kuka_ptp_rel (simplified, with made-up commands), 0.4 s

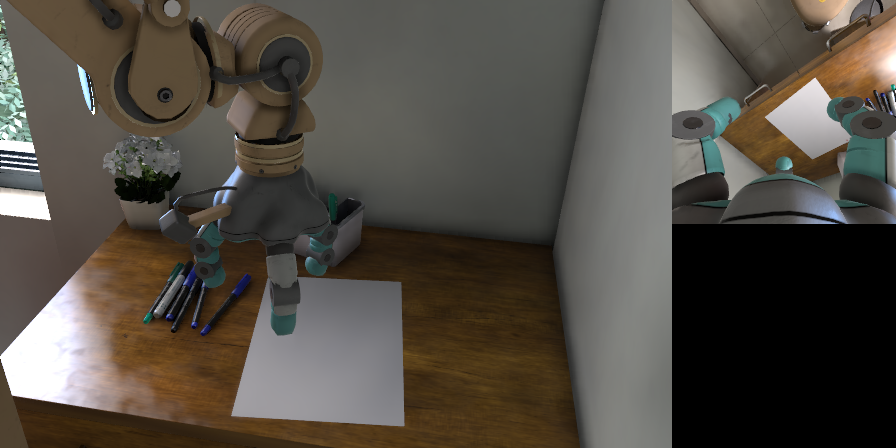R joints -37 27 142 -2 92 -78, 400 274 244, -1 -6 -100, -43 90 -5, 97, tips 0 -59 120, 51 29 120, -51 29 120. Torso joints 157. Camera 560 -247 630, -16 84 -51, 98 19 1

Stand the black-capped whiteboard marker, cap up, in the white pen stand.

PTP_REL {A1 -10.86, A2 4.94, A3 5.74, A4 -0.12, A5 0.70, A6 1.71}
GRIP(99.7)
